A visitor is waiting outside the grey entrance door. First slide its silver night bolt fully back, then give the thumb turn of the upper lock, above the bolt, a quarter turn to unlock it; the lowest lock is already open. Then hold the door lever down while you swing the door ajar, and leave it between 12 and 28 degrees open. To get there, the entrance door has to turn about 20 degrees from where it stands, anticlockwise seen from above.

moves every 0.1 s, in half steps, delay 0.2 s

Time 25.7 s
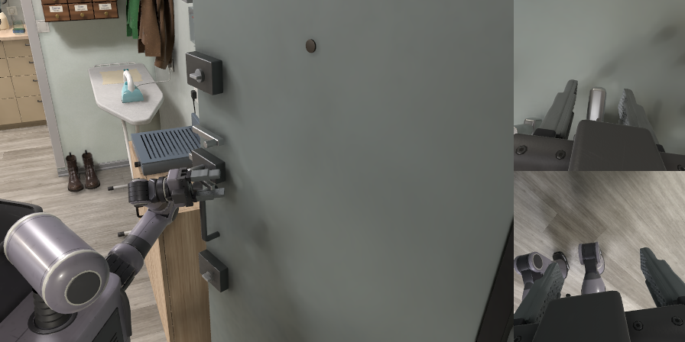C528 R450733360500600500474500403094e395689314 L475649517599485498515598515065e426704573

L435498500
L451498501
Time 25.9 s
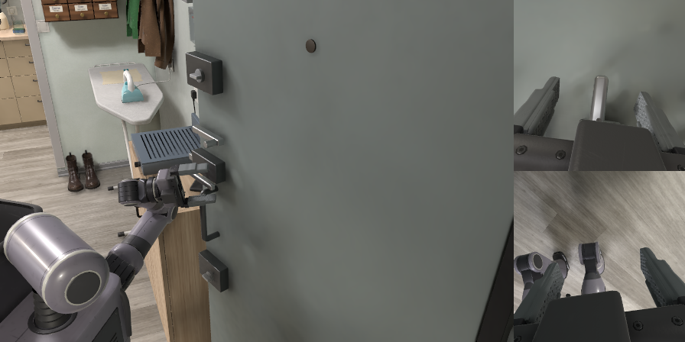C528 R450733360500600500474500403094e395689314 L467649518599485498515598515094e426703573

L474500502
L492500502
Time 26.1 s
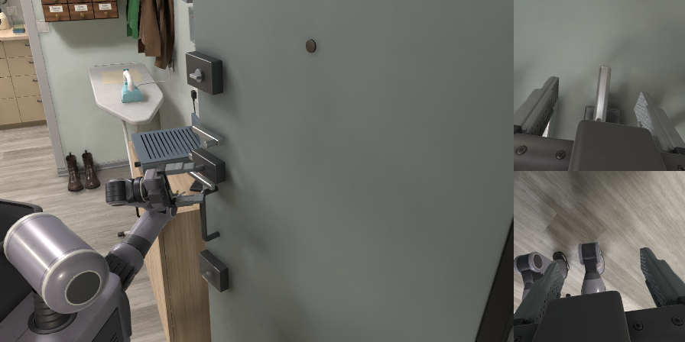C528 R450733360500600500474500403094e395689314 L461649518599485498515598515094e426701573

hold
hold
